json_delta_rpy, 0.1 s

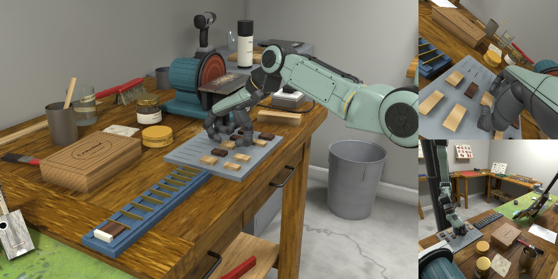R 652 -163 19, 0 0 -100, 100 6 0, 24, tips 22 26 129, 22 87 131, 8 53 89, -13 48 79. Base. Camera 151 649 463, 52 -75 -41, -83 -56 -2

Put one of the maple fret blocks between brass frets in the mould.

{"arm": {"position": {"x": 0.1, "y": 0.0, "z": -0.9}, "grip": 0.22}}
